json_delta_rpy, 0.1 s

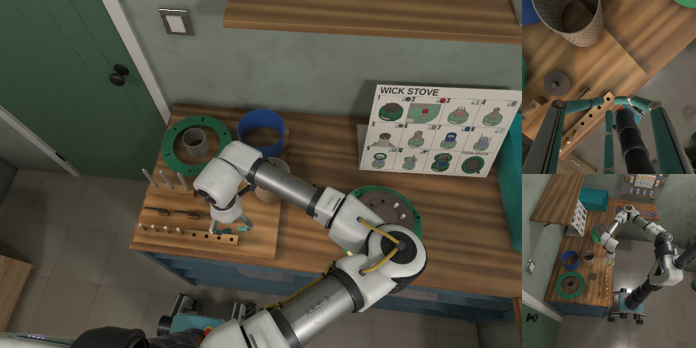R 378 -177 989, 0 -1 -100, -97 -26 0, 22, tips 0 -17 199, 15 9 200, -15 9 200. Base. Camera 109 -331 1893, 44 10 -89, 14 -99 -4

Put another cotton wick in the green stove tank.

{"arm": {"position": {"x": -2.6, "y": 24.2, "z": -2.6}, "rotation": {"roll": 0.1, "pitch": -0.1, "yaw": 0.4}}}
